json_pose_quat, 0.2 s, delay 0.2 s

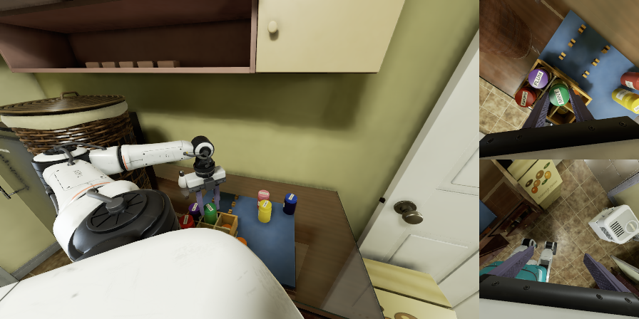R 303 -218 392, 0 0 -100, 0 -100 0, 128. L 192 539 118, 0 1 -100, 100 7 0, 48. Base. Head 65 29. Camera 108 83 582, 37 79 -48, 91 -42 0
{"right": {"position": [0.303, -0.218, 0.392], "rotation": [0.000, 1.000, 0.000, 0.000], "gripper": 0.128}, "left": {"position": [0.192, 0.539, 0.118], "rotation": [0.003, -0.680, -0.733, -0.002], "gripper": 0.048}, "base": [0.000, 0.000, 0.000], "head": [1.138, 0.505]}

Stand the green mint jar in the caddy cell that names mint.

{"left": {"position": [0.192, 0.539, 0.102], "gripper": 0.067}, "head": [1.135, 0.505]}
